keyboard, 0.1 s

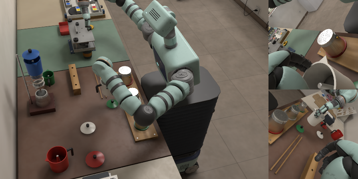R -230 920 1429, 0 100 0, 19 0 -98, 40, tips 13 4 97, 13 75 97, 6 37 62. L -91 995 1055, -1 100 0, -4 0 -100, 69, tips 13 1 105, 17 -81 105, 3 -80 105. Base. Camera 1177, 3 70 71, 100 -4 0

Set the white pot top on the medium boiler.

R> x1 L> d21 r3 w3 e4 x15
